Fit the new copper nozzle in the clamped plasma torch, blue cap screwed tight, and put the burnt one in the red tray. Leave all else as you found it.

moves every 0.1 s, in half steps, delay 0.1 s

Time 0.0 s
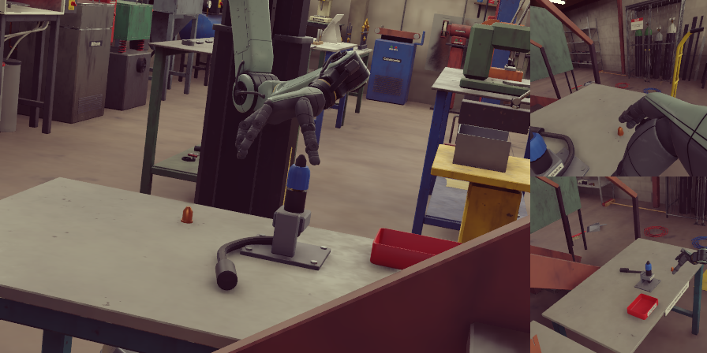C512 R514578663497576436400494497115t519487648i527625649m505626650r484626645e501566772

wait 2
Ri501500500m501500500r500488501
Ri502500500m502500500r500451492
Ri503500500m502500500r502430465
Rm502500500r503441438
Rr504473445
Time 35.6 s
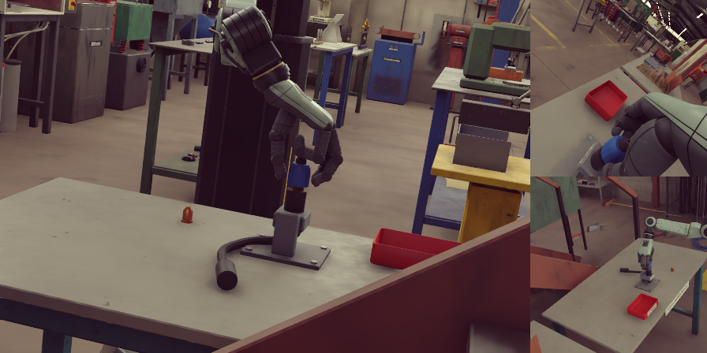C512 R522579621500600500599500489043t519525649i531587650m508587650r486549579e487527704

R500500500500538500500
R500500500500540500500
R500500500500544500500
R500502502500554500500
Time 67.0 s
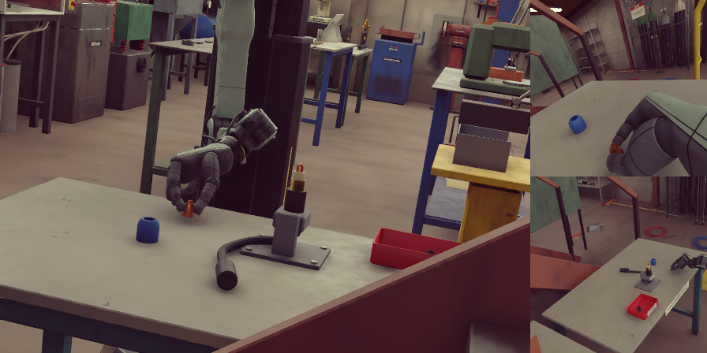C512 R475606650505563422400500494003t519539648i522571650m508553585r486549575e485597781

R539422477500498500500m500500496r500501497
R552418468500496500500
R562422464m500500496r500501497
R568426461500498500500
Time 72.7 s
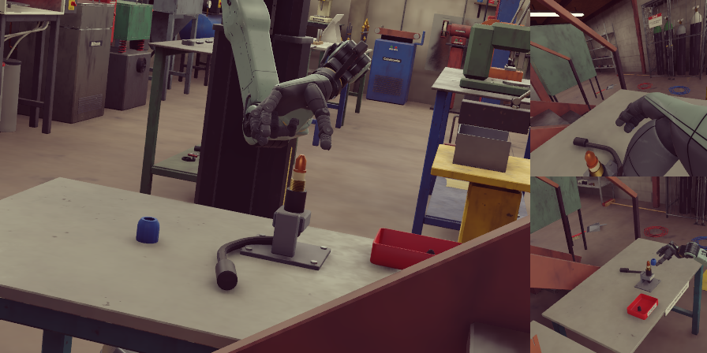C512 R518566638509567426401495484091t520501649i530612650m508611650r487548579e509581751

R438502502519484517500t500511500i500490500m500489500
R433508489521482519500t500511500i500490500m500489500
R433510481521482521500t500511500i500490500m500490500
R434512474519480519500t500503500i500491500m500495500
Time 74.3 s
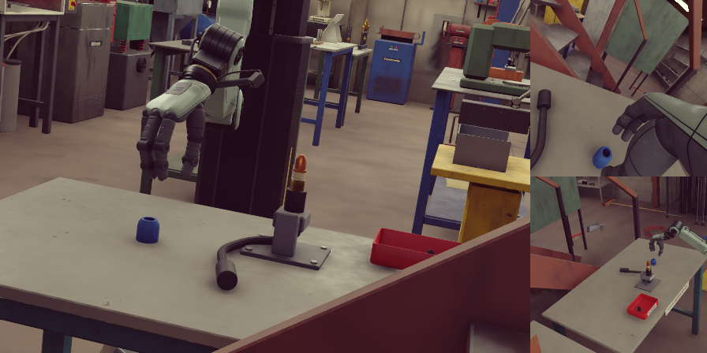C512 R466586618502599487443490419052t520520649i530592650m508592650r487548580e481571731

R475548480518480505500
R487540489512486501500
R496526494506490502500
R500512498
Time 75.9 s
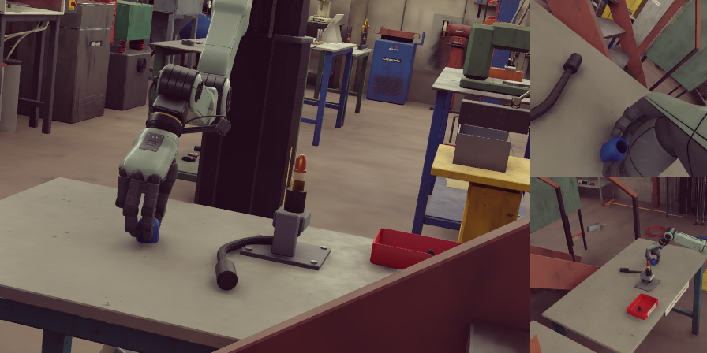C512 R460609612500600500474500403036t520528649i530582650m508584649r487548580e473566726

Rt500505500i500499500m500496501
Rt500499500m500496501
R500502500m500495500
Rt500507499i500495499m500498499r500500499
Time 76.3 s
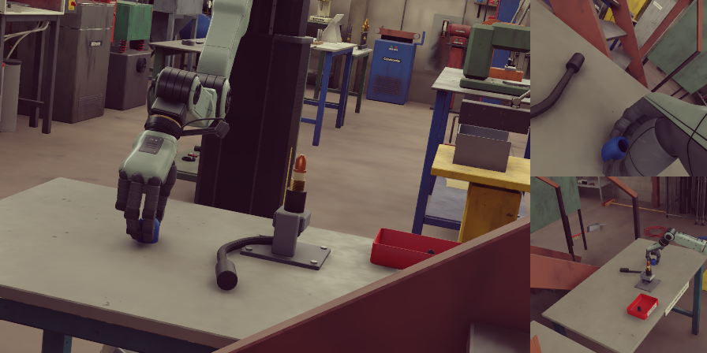C512 R460610612500600500475500403032t520529649i531581650m508580651r487548580e473566727

Rt501519496i499490498m500495498r500500497
R500494500t501520495m500495497r500500496
R500484500t502520495i499490497m500492497r500500496
R504468500500492500500t502521494i499489496r500500496
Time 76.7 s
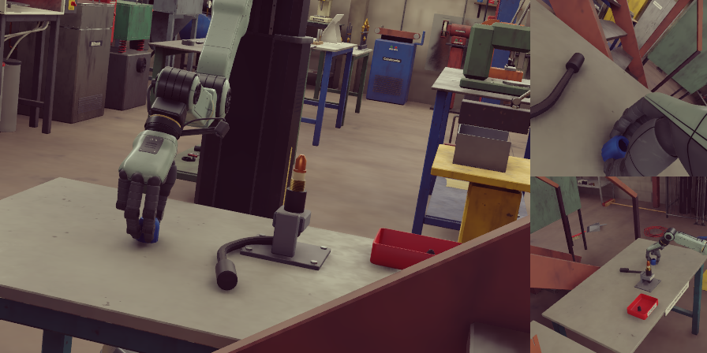C512 R460609612500600500475500403029t520532649i531579651m508580650r487548577e473566727

R510452501500480500500i498488496m500491496r500500497
R518440503500472500500t502521494r500500497
R530438506502468500500t502523493i498487496m500490496r500501497
R538438505502466500500t503526492i498486496m500489496r500501497
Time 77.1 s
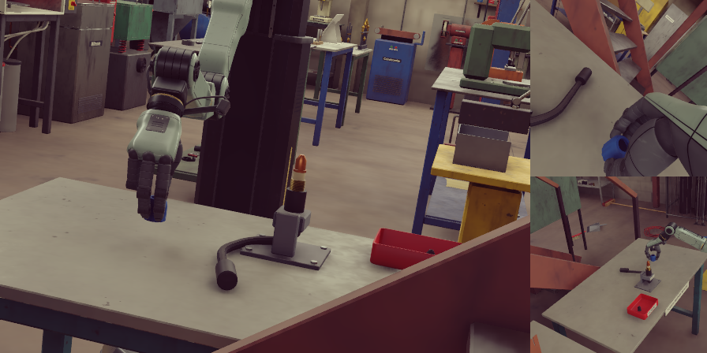C512 R463598612499600500491500400028t520532649i531579650m508579649r487548573e472565726

R544438505500464498500t503528492i498485496m499488496r500501497
R549440507500462498500r500501497
R551444509502464500500t503528491r500501498
R555444508502464500500
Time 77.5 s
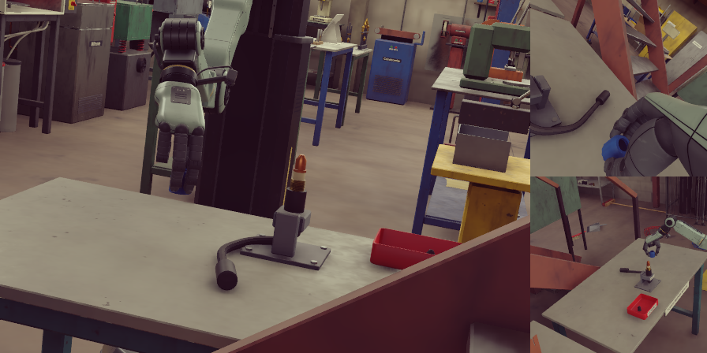C512 R473585614499600500518500402028t520532649i531579650m507579650r486550569e472561723

R557446508500464498500t503527491i497484495m500487495r500502499
R557450508500464498500
R557452508502464498500
R559452508502464500500
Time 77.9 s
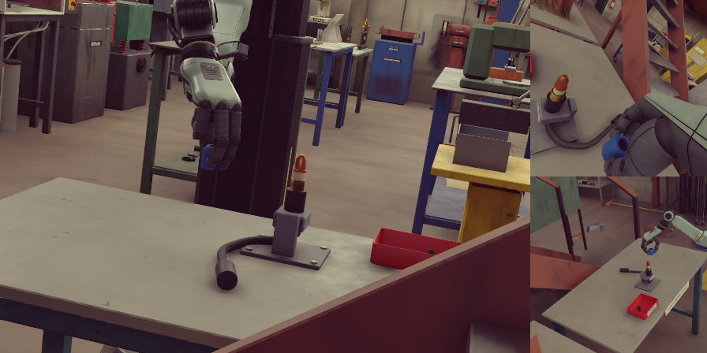C512 R486574616500600499544500410028t520533649i531580650m507579650r486552567e474556718

R561454510500464500500
R563456510500464498500
R565460510502464498500
R565462510502464500500
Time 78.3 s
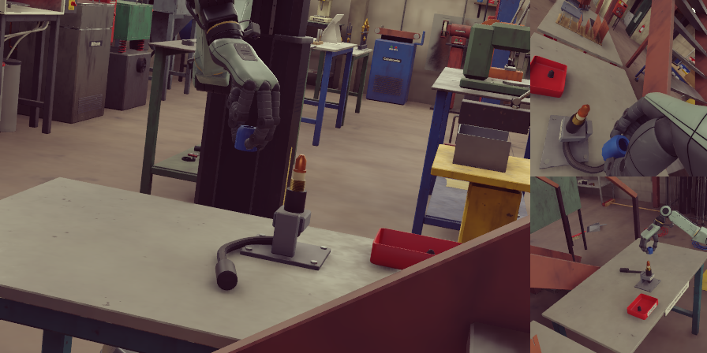C512 R499564618500600499567500426028t520533649i531580650m508579650r486552567e477548713

R565466510500464500500
R569472509500466498500
R569482511500466498500
R559498510500468500500
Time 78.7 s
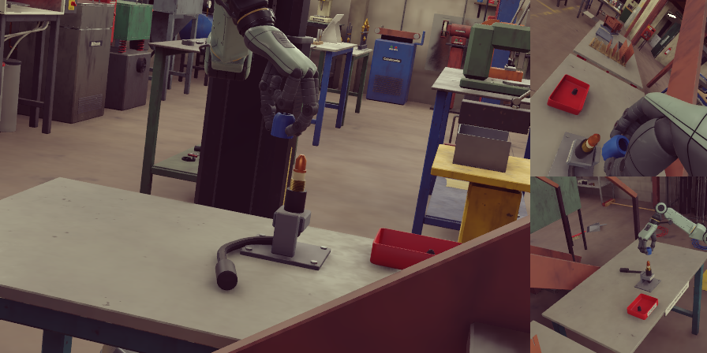C512 R514557620500600500585500447028t520533649i531580650m508579650r486552567e483540709

R542518505500474500500
R524528502502482498500
R508528501500490498500
R500518500
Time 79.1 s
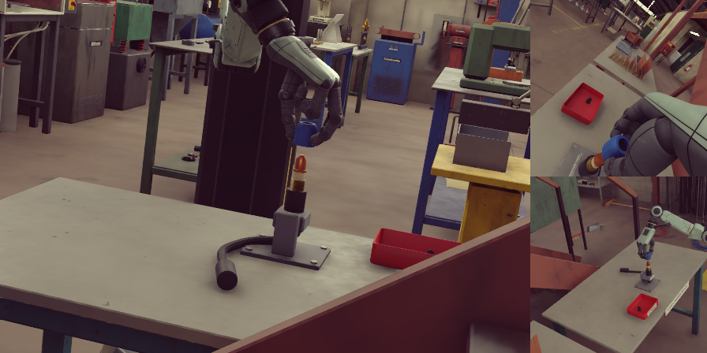C512 R522561621500600500593500463028t520533649i531580650m508579650r486552567e487535707

R498508502
hold
R500500500
hold
R500502500500498500500
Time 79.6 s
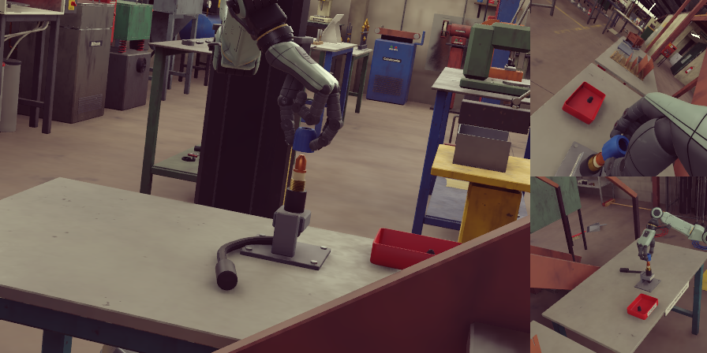C512 R522563621500600500593500464028t520533649i531580650m508579650r486552567e487537708

R500506500500494500500
R498512500500488500500
R498520500500482500500
R498528500500476500500
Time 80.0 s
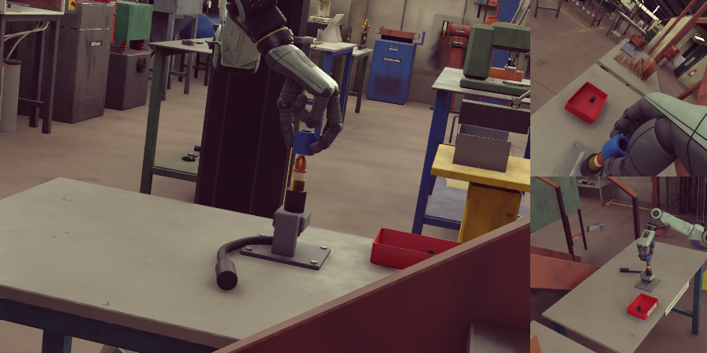C512 R522565621500600500595500468028t520533649i531580650m508579650r486552567e487535707

R498534500500472500500
R498532500500472500500
R500528500500476500500
R500522500500482500500
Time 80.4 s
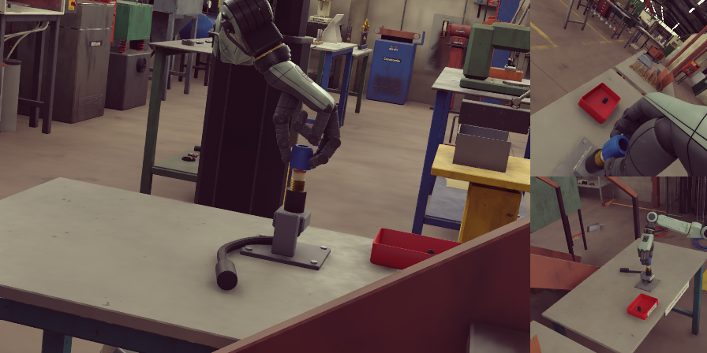C512 R522572621500600500599500488028t520533649i531580650m508579650r486552567e486528704

R500514502500488500500
hold
hold
hold
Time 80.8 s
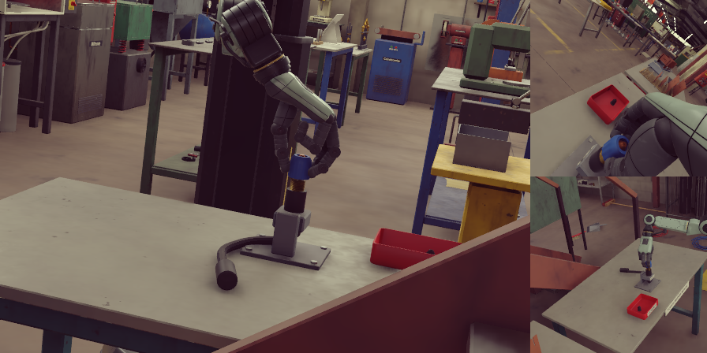C512 R522575621500600500600500497028t520533649i531580650m508579650r486552567e486521703

R500506498
R500510498
R500514498
R500516500
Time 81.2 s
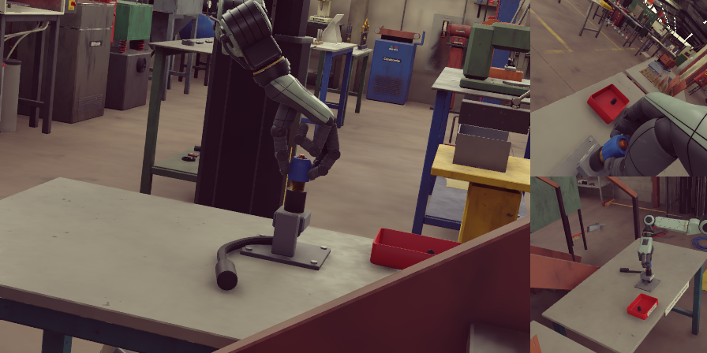C512 R522577621500600500600500497028t520533649i531580650m508579650r486552567e486521702

R500510500
R500504500
hold
hold
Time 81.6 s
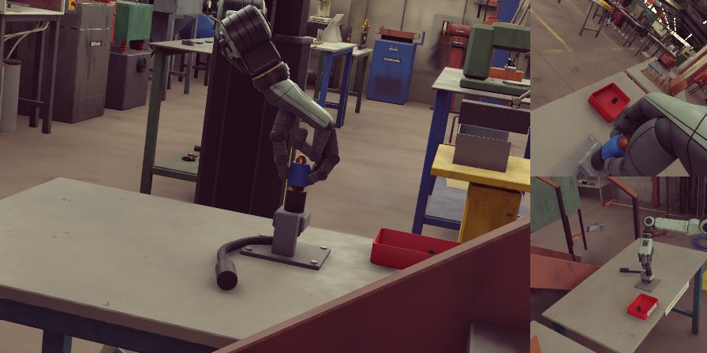C512 R522578621500600500600500497028t520532649i531579650m508579649r486552567e486520702

R500502500500508500500t501524493i498486496m500490497
R500502500500518500500t501521494i499487496m500491497
R502502500500526500500t501518495i499488497m500493498
R502502500500532502500t501517496i498489497
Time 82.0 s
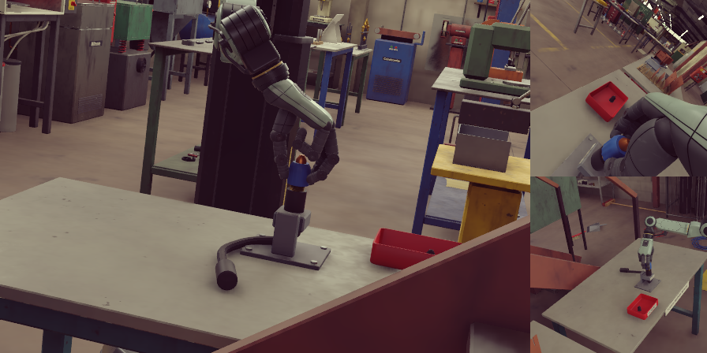C512 R522578621500600500600500491028t519532649i531579650m508579650r486552567e486527704

R500502500500538500500t502516496m500494498
R500502500500542500500i498490497
R500502500500546500500t502516496
R500502500500556500500
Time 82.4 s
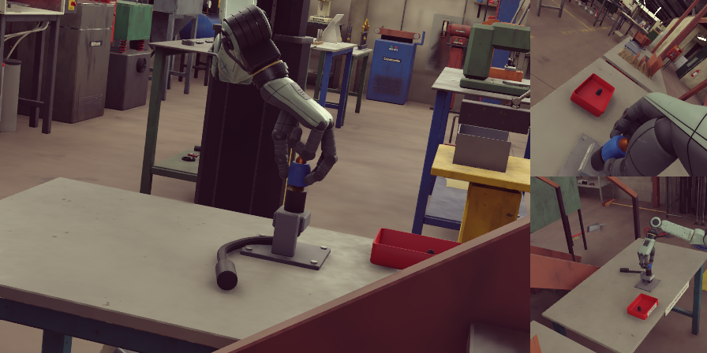C512 R522578621500600500593500464029t519531649i531579650m508579650r486552567e487542710

R500502500500566500500t502517496
R500502500500572500500
R500502500500578500500
R500502500500580502500
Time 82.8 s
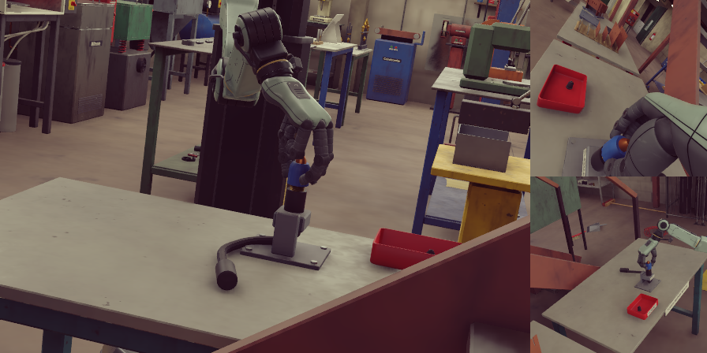C512 R522579621500600500567500425028t519531649i531579650m508579650r486552567e490556719

R500502500500580502500
R500502500500582502500
R500502500500582502500
R500502500500582502500
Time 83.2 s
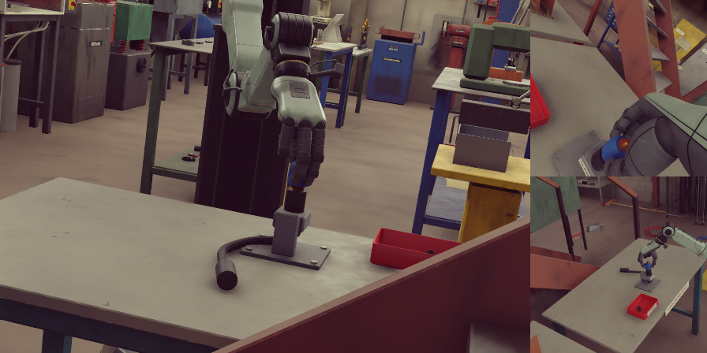C512 R522579621501600500511500401029t519531649i531579650m508579650r486552567e498562725

R500502500500580502500t503518495i498489497
R500502500500578502500
R500502500500578502500
R500502500500574502500t502520495i498488497m500493498
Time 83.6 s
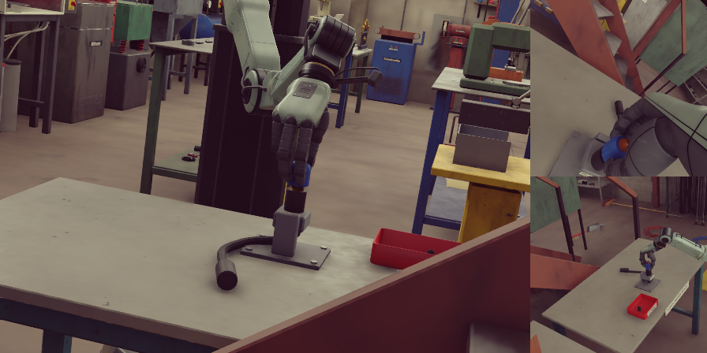C512 R522579621500600500452500412028t520531649i531579650m508579649r486552567e507558724

R500502500500570500500t502522494m500492497
R500500500500558500500
R500500500500546500500
R500502500500542500500t503521495
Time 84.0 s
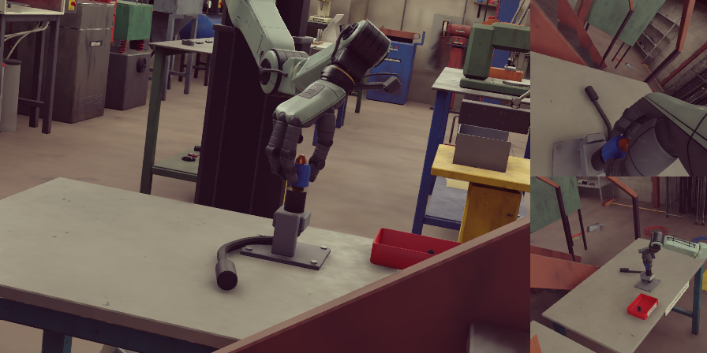C512 R522579621500600500415500448028t519531649i531579650m508579649r486552567e515545718

R500502500502540500500t502517496i499490497m500494498
R500502500502534500500t501506499i499496499m500498499
R500502498500526500500t500499500i500501500m500501500
R500500500500520500500
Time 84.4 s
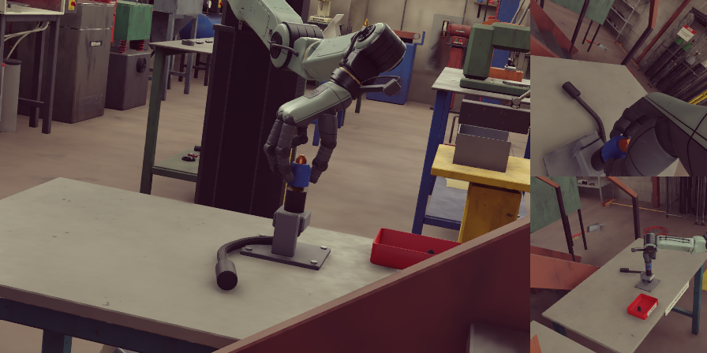C512 R522579621500600500403500475029t519531649i531579650m508579649r486552567e518529712

Rt501500500i500501500m500501500
R500502500500504500500t501500500i500501500m500501500
Rt501498500i500503500m500503500
Rt500494500i499508500m500506500r500499503
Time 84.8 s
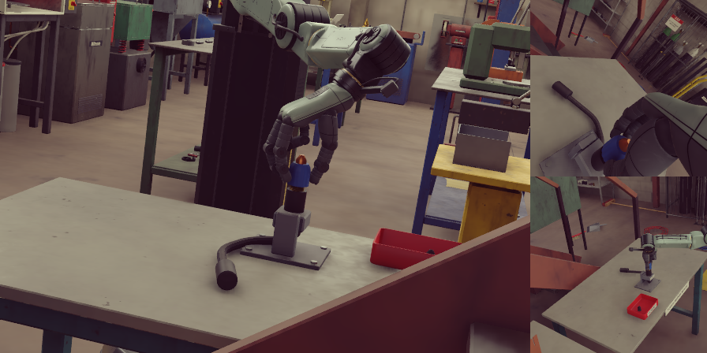C512 R522579621500600500401500485033t519529649i531581650m508581649r486552567e519520710

Rt500494500r500499506
R500498500500498500500t500498500i500504500r500499506
R500498500500490500500r500499506
R500498500500482500500i500499500r500499505
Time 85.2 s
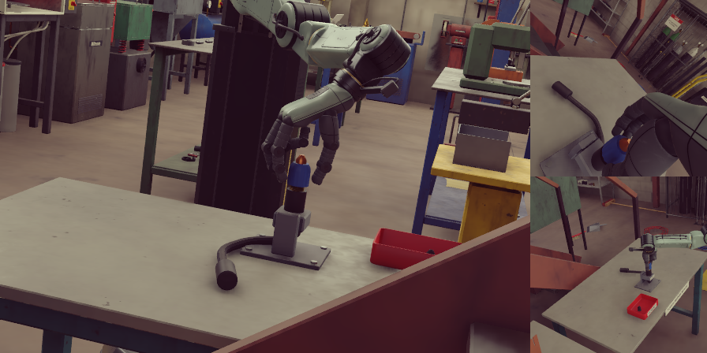C512 R522579621500600500401500484044t519524649i530588650m508587649r487551573e519521710

R498500500500474500500r500498505
R500500500500468500500
R498500502500462500500r500499502
R498500500500460500500
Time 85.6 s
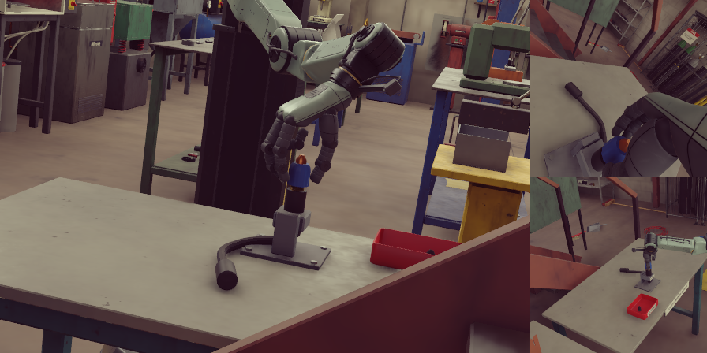C512 R522579621500600500406500466043t519525649i530587650m508587649r487549579e517535714

R500502500500452500500
R502500500500442500500
R500500502500434500500
R498500500500426500500
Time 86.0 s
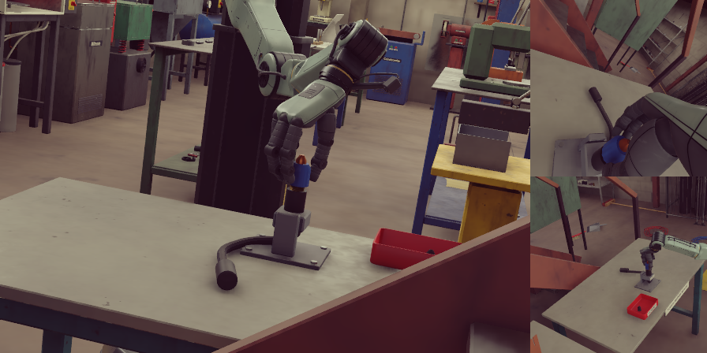C512 R523579621500600500425500434043t519525649i530587650m508587649r487548579e513550720

R498502500500422500500
R498500500500420498500
R498500500500420498500
R498502500500420498500
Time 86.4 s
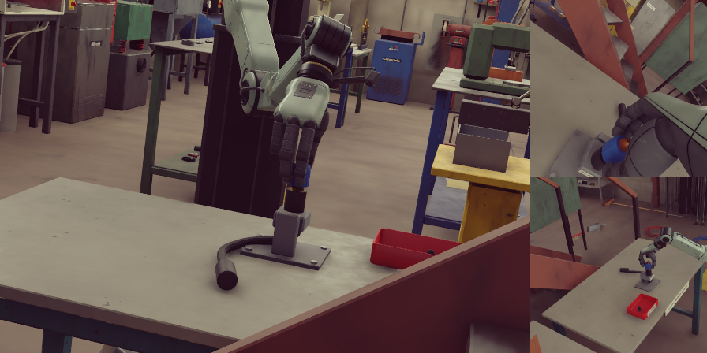C512 R522579621499600500474500403043t519525649i530587650m508587649r487548579e504560725

R500500500502420498500
R500500498502422498500
R500500498500422498500
R498500500502422498500
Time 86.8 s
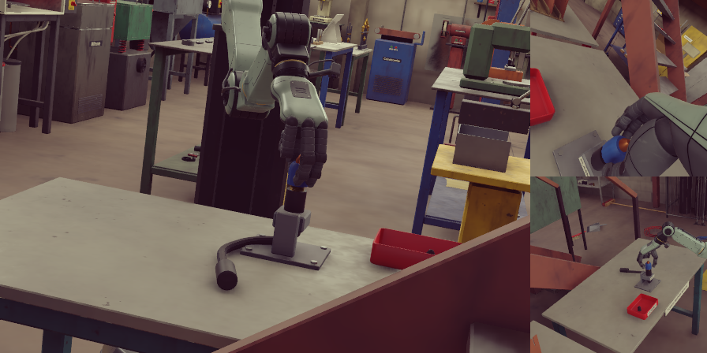C512 R522579621499600500534500406043t519525649i530587650m508587649r487548579e495561723

R498500500502422498500
R500500498502424498500
R500500500502432498500
R500498500502440498500
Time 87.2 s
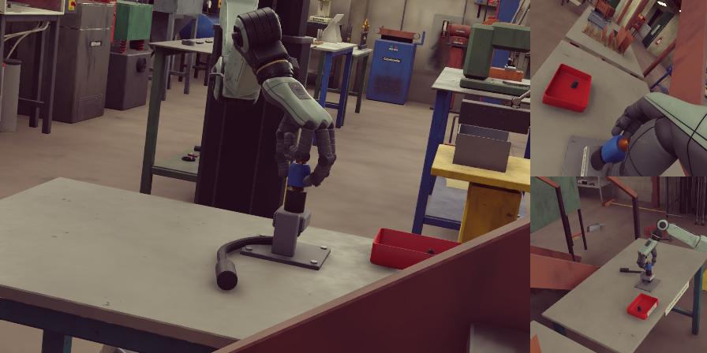C512 R522579621499600500580500441043t519525649i530587650m508587649r487548579e488551716

R500498502502448498500t500503500i500497500m500498500
R498498500500456500500t500505500i500495500m500496500
R498500500500462500500t500505500i500495500m500496500
R500500500500468500500t500505500i500494500m500496500
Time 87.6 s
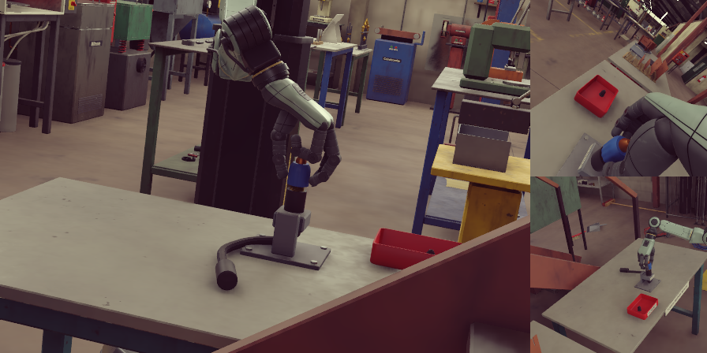C512 R522579621500600500597500478038t519527649i530585650m508585649r487548579e487536708

R500498500500476500500t500499500i500495500m500496500
R500498500500488500500t500499500m500496501
R500500500500504500500t500505499i500497499m500499500
R498500500500520500500t501522495i499491497m500494497r500500498
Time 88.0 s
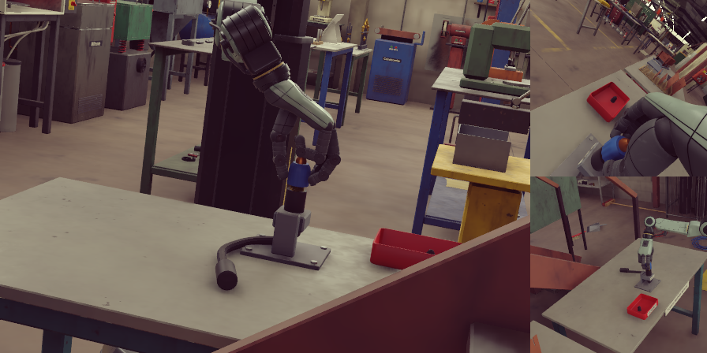C512 R522579621500600500600500496033t520528649i531580650m508581650r487548579e487524703

R498500500500530500500t503534489i498485495m500488494r500500496
R500498500500536500500t504534488i498484495m499486494
R502498500500538500500t504532489i498483495m499485494r500500496
R502498500500544500500t504530490m499486495r500500497
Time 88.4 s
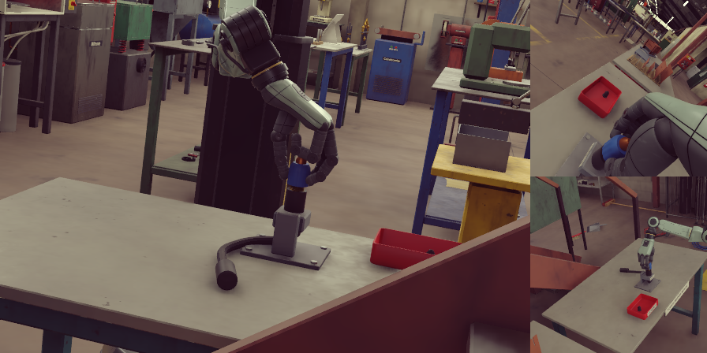C512 R522579621500600500597500476028t519533648i531579650m508580649r487548576e486537708

R502498500500554500500t504528491i497485495m500487495r500500497
R502498500500562500500t504525492i497486496m500489496r500501497
R502498498498570500500t504523494i498488497m500490497r500501497
R500498498498576500500t503521494i498489497m500491497r500501497
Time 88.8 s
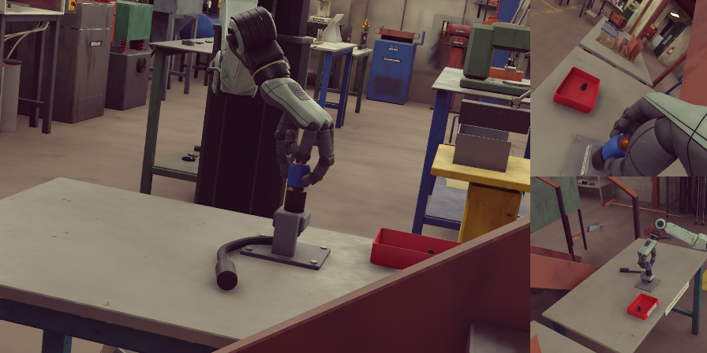C512 R522579621500600501580500440028t519532648i531579650m508580649r487549572e488551716

R500498500500580500500t503520494m500492497r500501497
R502500500500580502500t503518495i498490497m500493497
R502500498500580502500r500501498
R500498500500580502500t503520495i498489497m500492497r500502499
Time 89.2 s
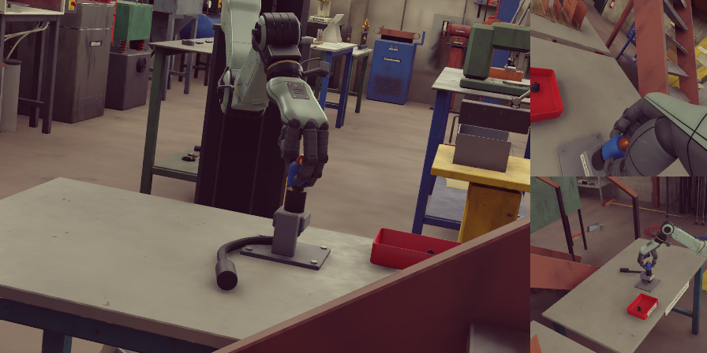C512 R522579621500600500532500405029t520532648i531579650m508580649r487550568e495561723

R500498500500580502500t503523494i498488497m500491497
R500500498500582502500
R500498500500582502500
R500498500500580502500
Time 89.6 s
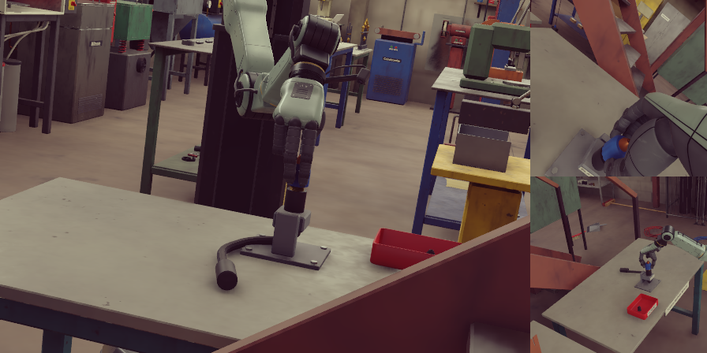C512 R522579621501600500472500404029t519532649i531579650m508580649r487552567e504560725

R500500500500578502500t504521494i498489497
R500500500500572502500m499492497
R500498500502564502500t504520495
R500498500502554502500i499490497
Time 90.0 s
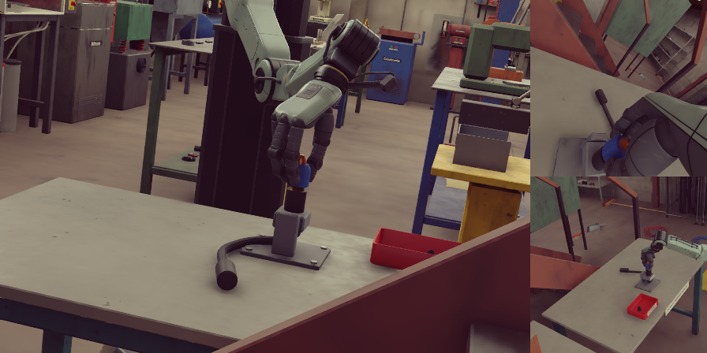C512 R522579621501600499423500436029t519532649i531579650m508580649r487552567e513550720

R500500500500544502500
R500498500500540500500t503518496m500493498
R498498500500536500500t502508498i499496499m500497499
R498500498500528500500t500499500i499500500m500500499
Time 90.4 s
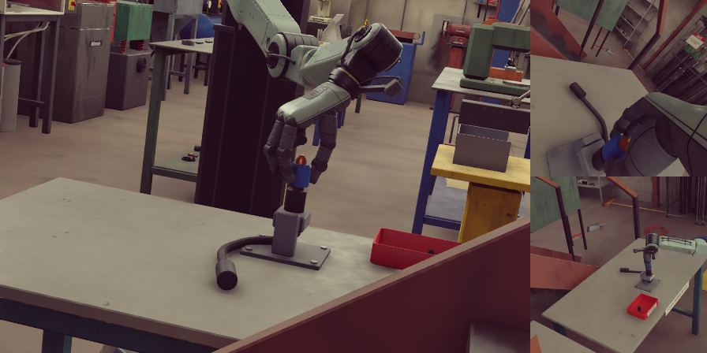C512 R522579621500600500405500468029t520532649i531579650m507580649r487552567e517535714

R500498500500522500500i499501500m500501500
R500498502502514500500t501500500i500501500m500501500
Rt501500500i500501500m500501500
R498500500500500500500t501499500i500502500m500502500
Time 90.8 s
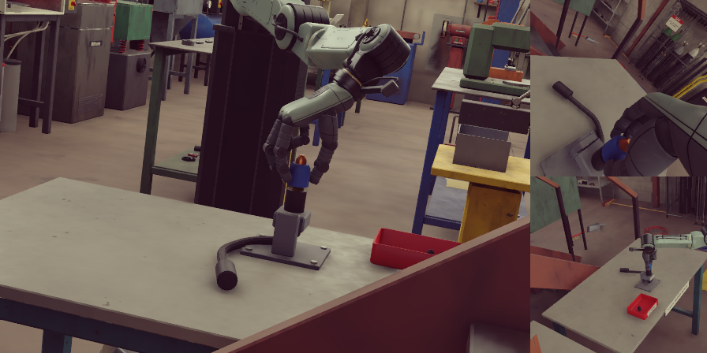C512 R522579621500600500401500485032t519529649i531581650m507581649r487552567e519520710

Rt501495500i500507500m500505500r500499502
R500500500t500494500r500498506
Rt500496500i500504500r500499506
Rt500499500r500499507
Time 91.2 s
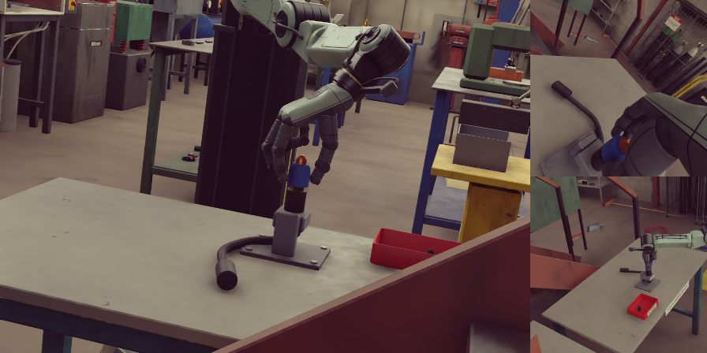C512 R522579621500600500401500485041t520525649i531587650m507586649r487551570e519520710

R500500500500498500500t500501500m501501501r500499506
R500500500500490500500r500498505
R500500500500480500500
R500500500500474500500
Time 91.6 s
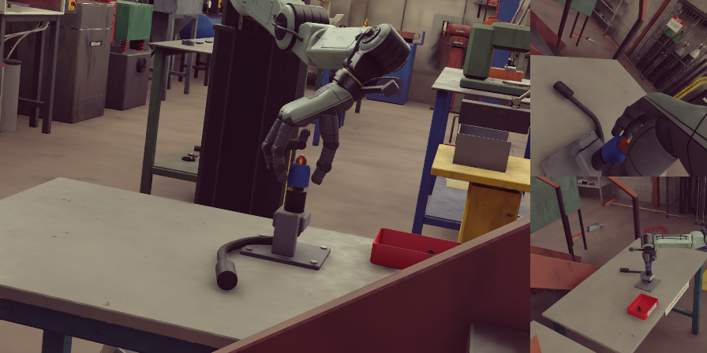C512 R522579621500600500402500481043t520525649i531588650m508587650r487549578e519523710

R500500500500468500500r500500501
R498500502500462500500
R498500502500460500500
R500502500500454500500
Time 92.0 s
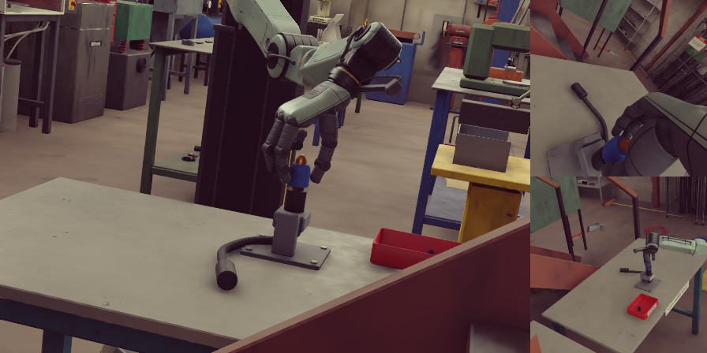C512 R522579621500600500409500458043t520525649i531588650m508587650r487548580e516539716

R500502500500442500500
R498500500500434500500
R498500500500428498500
R500500500500424498500
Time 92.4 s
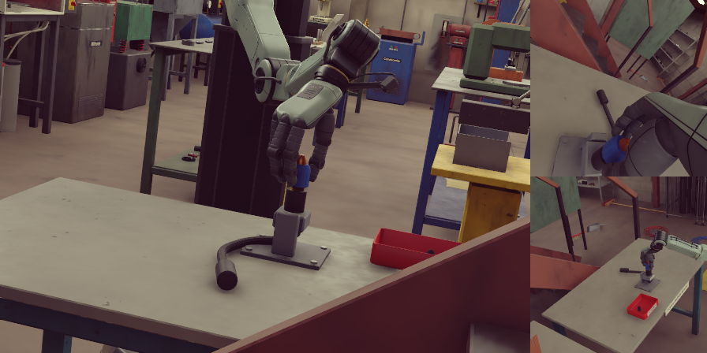C512 R522579621499600500435500424043t520525649i531588650m508587650r487549580e511553722

R500500500500420500500
R500500500500418500500
R498502500500420498500
R498500498500422498500
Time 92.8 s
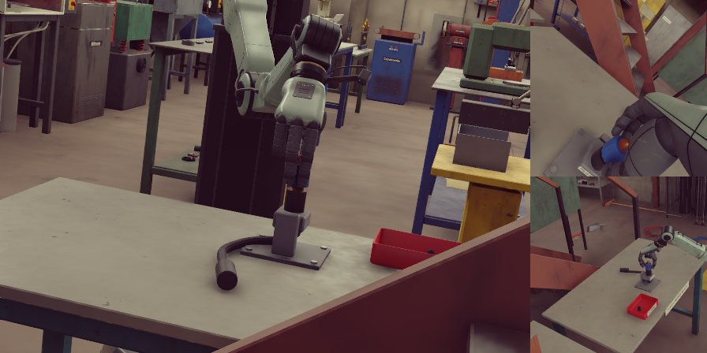C512 R522579621499600500489500401043t520525649i531588650m508587650r487549580e502561725

R498500498500422498500
R500500500502420498500
R500500500502420498500
R500500500502422498500
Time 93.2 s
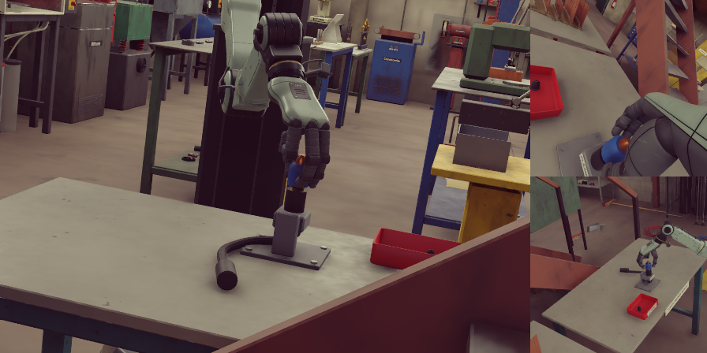C512 R522579621499600499547500412043t520525649i531588650m508587650r487549580e493560722

R498500500502426498500
R498498500502434498500
R500498500502440498500
R500500500502446498500t500503500i500497500m500497500
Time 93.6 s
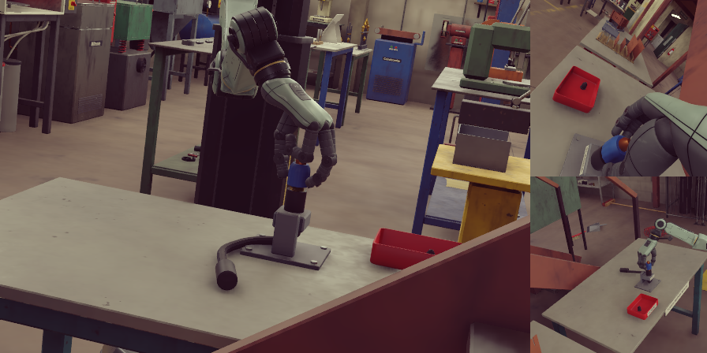C512 R522579621499600499587500450043t520525649i531588650m508587650r487549580e488548714

R500500500502456500500t500506500i500494500m500494500
R500498500500462500500i500494500m500494500
R500498500500468500500t500505500i500494500m500494500
R500498500500476500500t500503499i500498499m500498499
